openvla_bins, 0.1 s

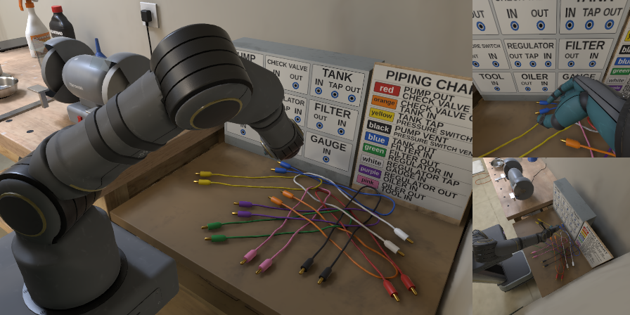R 91 -20 890, -39 31 87, 83 -30 48, 16, tips 13 19 104, 13 59 105, 5 37 62. Base. Camera 550, -1 -86 -51

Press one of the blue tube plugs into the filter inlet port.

139 132 136 130 117 119 50 128 128 128 128 128 128 128 128 128 128 128 128
